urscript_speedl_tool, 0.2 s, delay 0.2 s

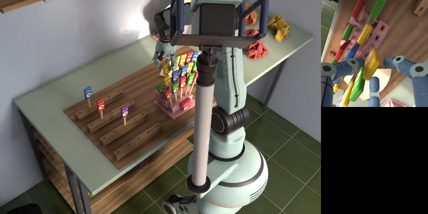R 87 986 1202, 8 100 5, -69 2 73, 35, tips 0 -27 147, 22 13 146, -21 12 147. Base. Camera 1242, 4 73 69, 100 -6 0

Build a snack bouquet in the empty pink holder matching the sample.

speedl(in_tool([0.000, -0.001, -0.021, 0.00, 0.00, 0.00]), a=5)
rq_move(193)
set_thumb([0.000, 0.000, 0.000])
set_index([0.000, 0.000, 0.000])
set_middle([0.000, 0.000, 0.000])
set_base([0.000, 0.000, 0.00])
